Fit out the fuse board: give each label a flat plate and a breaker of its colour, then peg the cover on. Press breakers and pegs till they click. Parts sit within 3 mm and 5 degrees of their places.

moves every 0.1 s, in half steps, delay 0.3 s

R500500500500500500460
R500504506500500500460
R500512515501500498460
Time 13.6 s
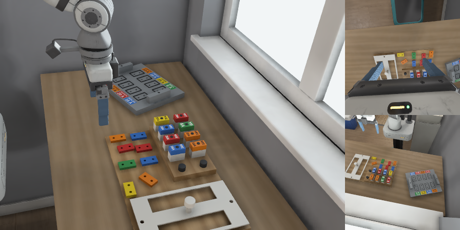C536 R467623428500600500468500595110e383523426

R501528530
R504546547501500496460
R505562564502500494460
R504570575502500492460
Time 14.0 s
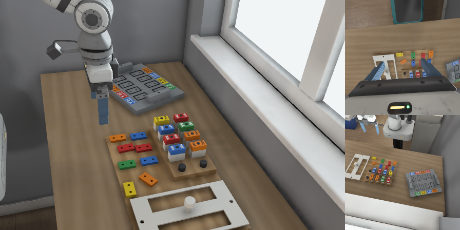C536 R467625430500600500468500595096e384523426

R505574579504500493467
R505576579504500493500
R507576580502500492500
R505574579502500492500
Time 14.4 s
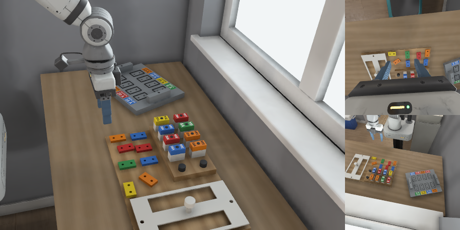C536 R467638444504600501468500595060e390524428

R505574579504500493500
R505574579504500493500
R505574579504500493500
R505574579504500493500
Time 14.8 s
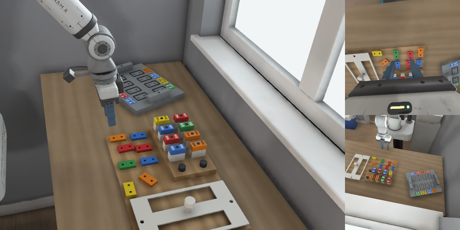C536 R469655461509600503468501595040e402528436

R506574571502500492500
R504572556502500494500
R502558536
R502540515
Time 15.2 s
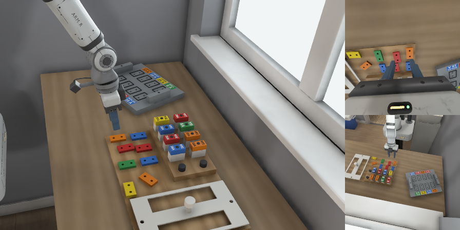C536 R470671478514599505468500595040e415534448

R501524502
hold
R500502500
hold
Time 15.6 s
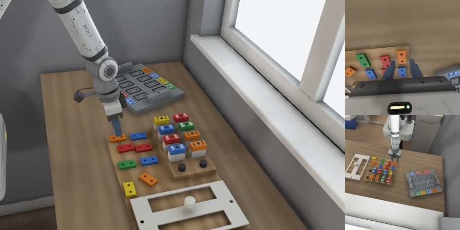C536 R470682484516599505468500595040e423542457

hold
R499512498501498498500
R499522496
R499528498
R500526500
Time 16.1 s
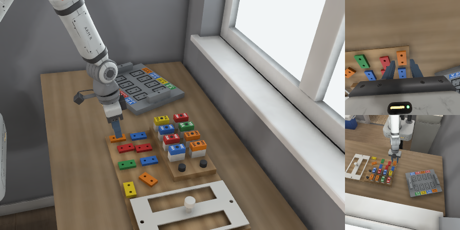C536 R470683484516599505468500595040e424543458

R500516500
hold
hold
R498498499500500500496
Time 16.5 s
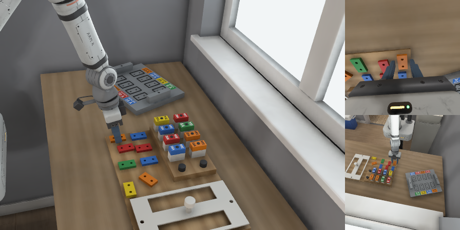C536 R470688484517598506468500595040e428546460

hold
hold
R500500500500500500496
hold
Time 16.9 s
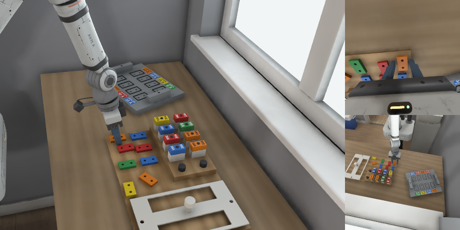C536 R470689484517598506468500595040e428546460

R500500500500500500496
hold
R500498500500500500496
hold
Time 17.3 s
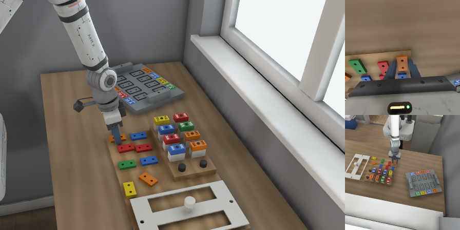C536 R470689484517598506468500595029e428546460

hold
R500500500
R500500500500500500496
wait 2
R501488502
R501478511
R502474536500496500500
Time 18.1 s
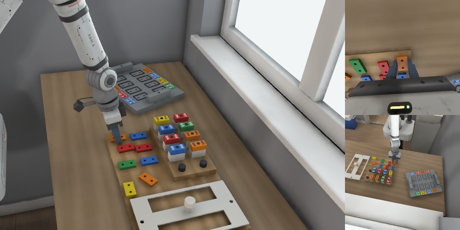C536 R470689484517598506468500595027e428546460

R505480566500492500500
R508484590500490500500
R508484603500490500500
R508484609502490501500
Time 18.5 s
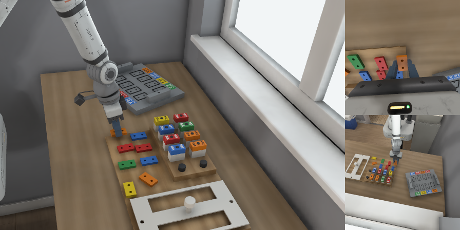C536 R470685489517598506466500594027e426544460

R510484610502490501500
R508486609500490500500
R508486609500490500500
R508486609502490501500
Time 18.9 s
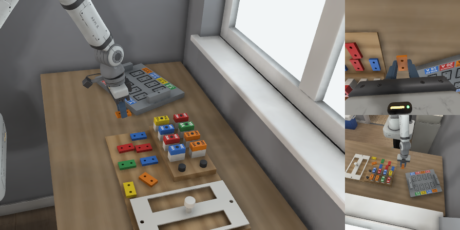C536 R472681511516598507459500591027e423547469

R511484608502488501500
R509484607500488500500
R508484609500490500500
R508484609502490499500
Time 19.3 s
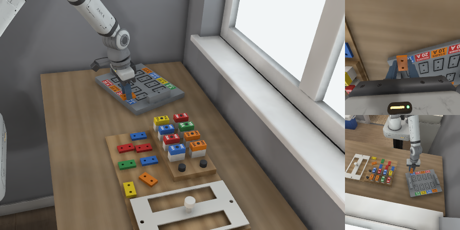C536 R474678535515599508452500588027e422553479

R510484610502490499500
R508486609500490500500
R509486607500490500500
R510488605502490499500
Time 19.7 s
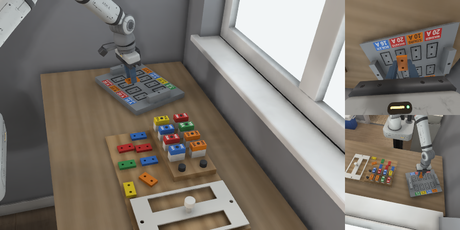C536 R476675558514599509445500584027e422563490

R510494597502490499500
R507518573502492501500
R504538547
R502540521501498498500
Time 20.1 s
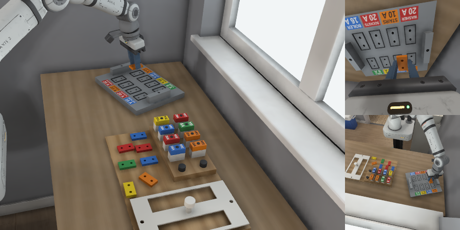C536 R478672581514599510439500579027e423578501

R500530506
R500518500
hold
hold
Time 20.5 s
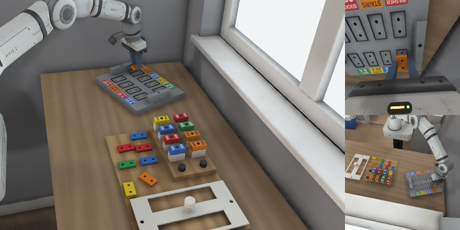C536 R478680590513599510437500577027e425594507

R500498500
hold
hold
R499504498502500501500
R495510494
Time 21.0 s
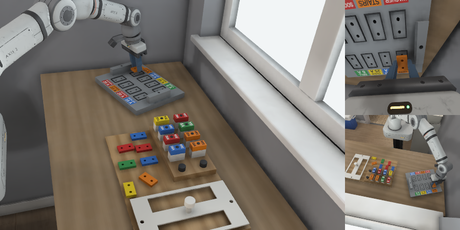C536 R478681590514598511437500577027e425595508

R497510497
R498508499
R500508500
R500510500
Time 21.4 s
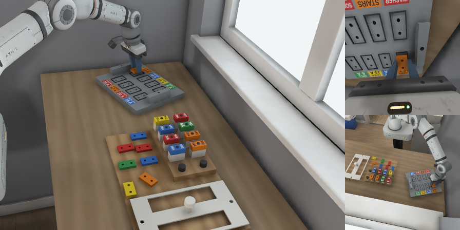C536 R478683589513598512437500577027e425594507

R500510500
R500508500
R500504500
hold
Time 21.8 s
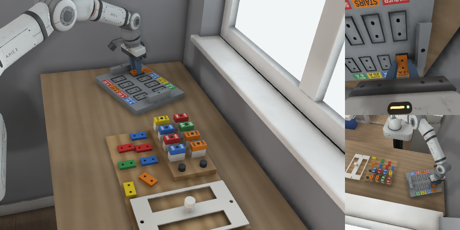C536 R478685589513598511437500577027e425595508

R500502500
hold
hold
R500502500501500498510
R500502500501500498509
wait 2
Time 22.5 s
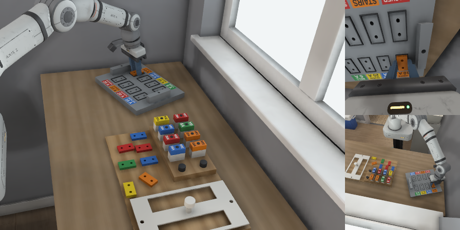C536 R478686589514598511437500577027e425596508

hold
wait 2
R500488500
R499472498
R500452485
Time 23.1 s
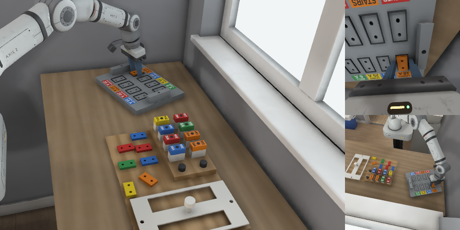C536 R478686589514598512437500577036e425596508

R503444470499502502504
R510454440499504502500
R512474414499506502500
R513486397499508502500
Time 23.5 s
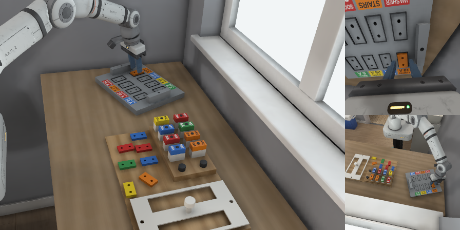C536 R478681588514598512437500577036e424591507

R514492393499510504500
R514494393497510503500
R514494393498508501500
R514494391498508501500
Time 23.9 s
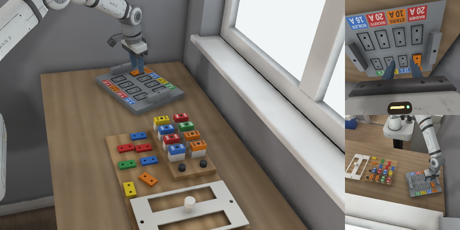C536 R480674572514598511440499580040e425574497

R514494391497508503500
R514494393497508503500
R514494393498510501500
R514494391498510501500
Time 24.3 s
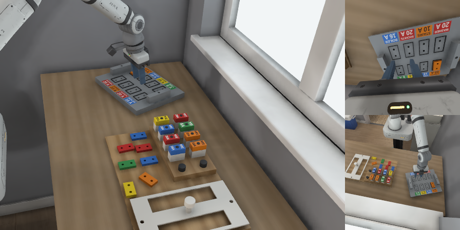C536 R484672549513599509445499584040e426561485

R516494392499508502500
R516496392499508502500
R514494393497508503500
R514494393497508503500
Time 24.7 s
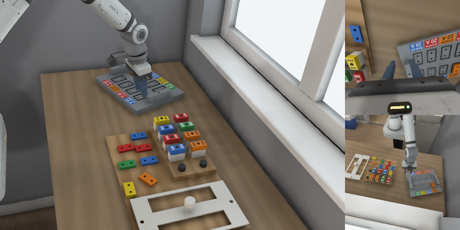C536 R487671525512599507451499587040e427553473

R514494393498508501500
R514494391498510501500
R514494391498510501500
R514494393498508501500
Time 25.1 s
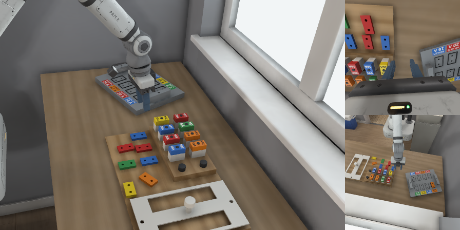C536 R490670502510599506456499590040e429547461

R514496393498508501500
R514508400497510503500
R513522410499508502500
R509546436499506502500
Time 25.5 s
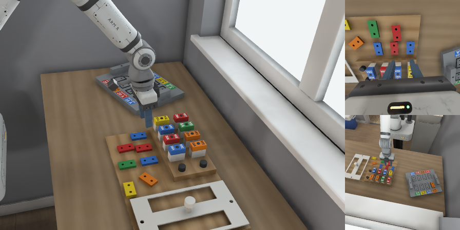C536 R493669479510599504462500593040e429543450

R505562462
R502556486498500499500
R499536496
R498516499
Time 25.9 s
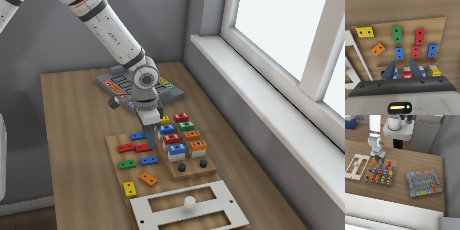C536 R496674460508600504468499595040e433544442

R500508500
hold
R499500502
hold
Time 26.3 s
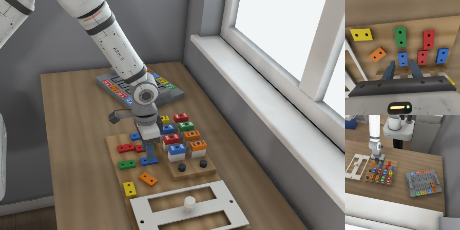C536 R496683458508600503468500595040e439548442

hold
R502502501501500496500
R504504501502500492500
R503512503504500489500
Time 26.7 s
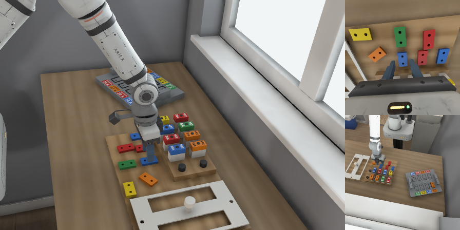C536 R496683459508600503468500595040e439549443

R505518504504500489500
R503524503502500492500
R502524501
R500514500
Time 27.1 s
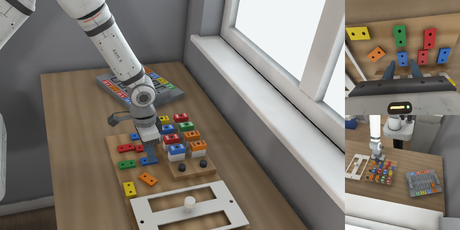C536 R497684459513599504468500595040e439549443

hold
hold
R500500500500500500496
R500500500
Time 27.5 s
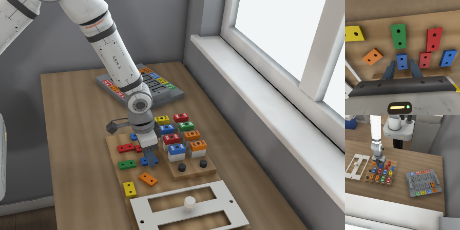C536 R497689459517598505468500595040e441551443

hold
R500498500500500500496
hold
R500500500500500500496
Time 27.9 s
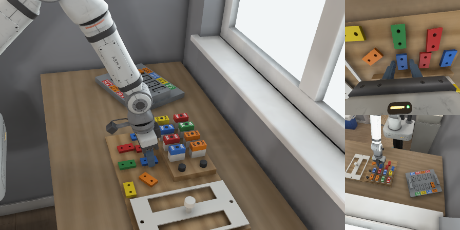C536 R497689459517598505468500595036e441551443

hold
R500500500500500500496
hold
hold
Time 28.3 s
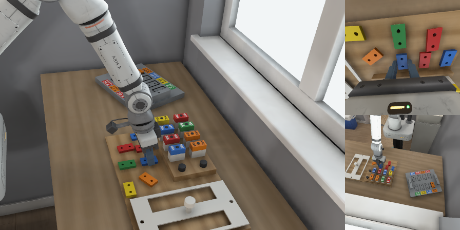C536 R497689459517598505468500595028e441551443

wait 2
R500486500
R499470502
R498446508
R496426520
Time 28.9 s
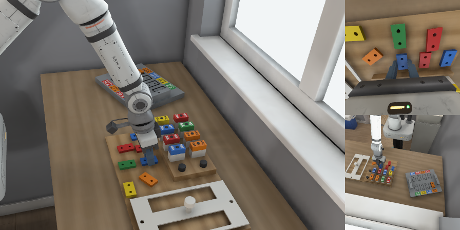C536 R497689459516598505468500595027e441551443

R497420545500498500500
R495428570500494500500
R493452592500490500500
R491476604502490501500
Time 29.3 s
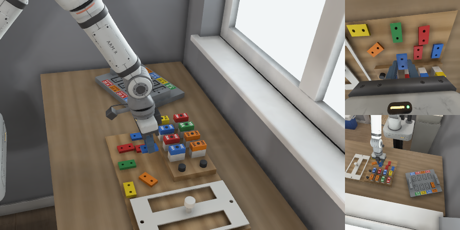C536 R497676462517598505468500595027e434545443

R490494608502490501500
R491502610502490501500
R491504610500490500500
R491504610500490500500
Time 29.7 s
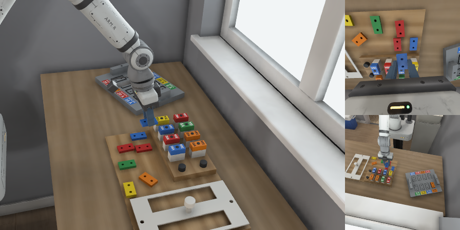C536 R495667482516598506462500592027e428542449

R491504610502490501500
R491504610502492501500
R490504610500492500500
R490504610500490500500
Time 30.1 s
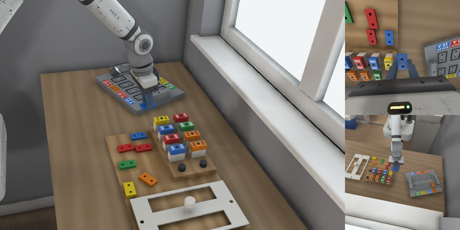C536 R493668506515599507455501589027e428546461

R491502610502490499500
R491502610502490499500
R491504610500490500500
R491504610500490500500
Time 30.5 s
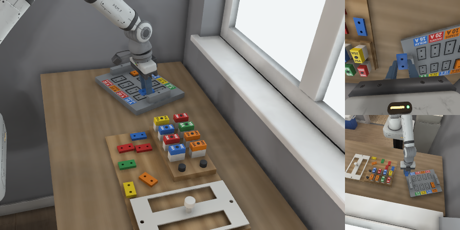C536 R491669530515599508449500586027e428553473

R492504608502490501500
R490504608502492501500
R490506608502492501500
R492512600501490498500
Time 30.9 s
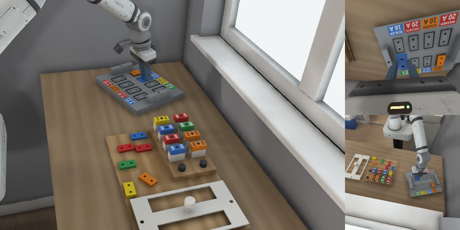C536 R489670554514599509443501582027e428564486

R494530574501492498500
R496546547
R499546523
R500534508
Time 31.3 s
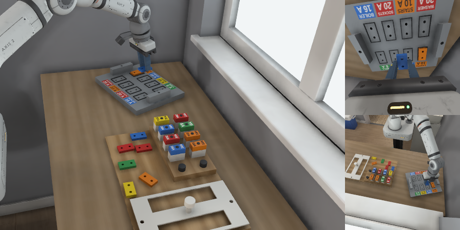C536 R487672576514599510437501578027e428579498

R500518500
hold
hold
hold
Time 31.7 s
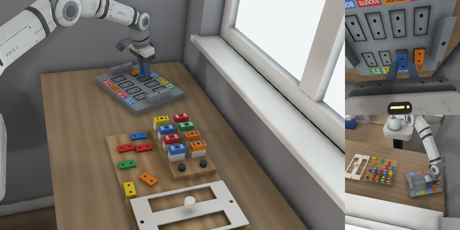C536 R487681580514598511437500578027e429589503

hold
R498508499500498500500
R498514499
R500516500
R500512500
R500510500
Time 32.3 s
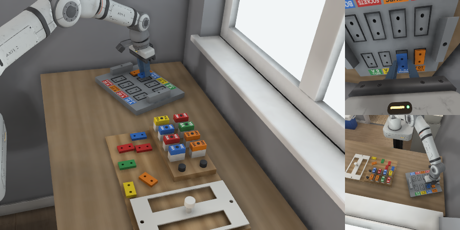C536 R487682580514598511437500577027e429590503

R500508500
hold
R500502500
hold
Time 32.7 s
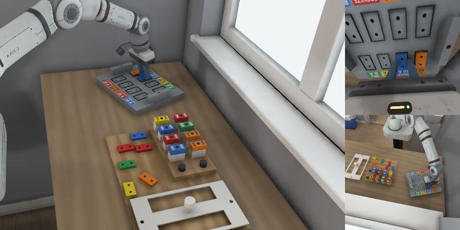C536 R487685580514598511436500577027e430591503

R498500499502500501500
hold
hold
R500502500500500500510
R500502500500500500509
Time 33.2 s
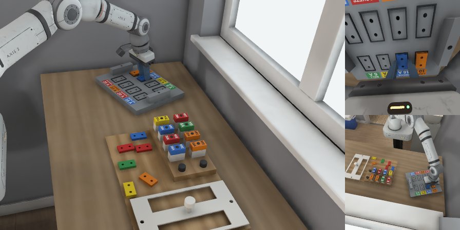C536 R487685580513598511436500577027e430592503

hold
hold
hold
hold
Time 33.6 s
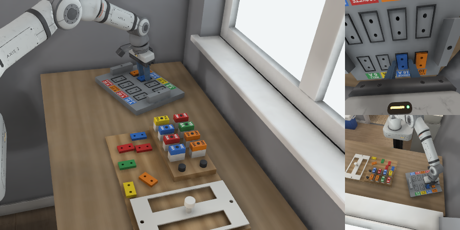C536 R487685580513598512436499577036e430591503

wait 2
R500486500
R501472498
R498454485500496500500
R498446466498494499504
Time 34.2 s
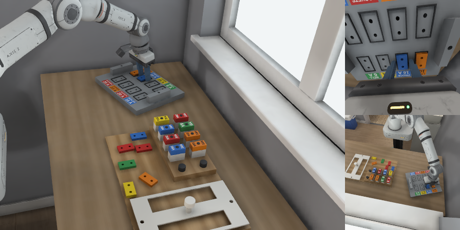C536 R487686580513598512436499577036e430592503

R498456437498486499500
R498480410498478501500
R499494393498476501500
R498498389498476501500
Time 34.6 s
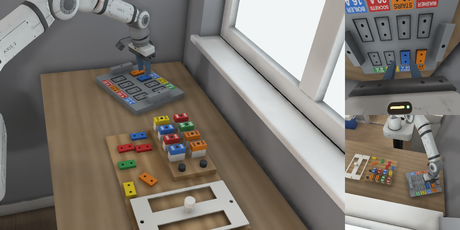C536 R487676575513598512434500575039e429584500

R498500389498476501500
R498502389498476501500
R498502391498476501500
R496500390498476501500
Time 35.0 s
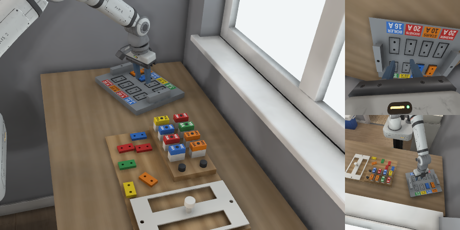C536 R486675552510599513421500562040e429567488

R498500389496476499500
R498502389496476499500
R498502389498476501500
R498502389498476501500
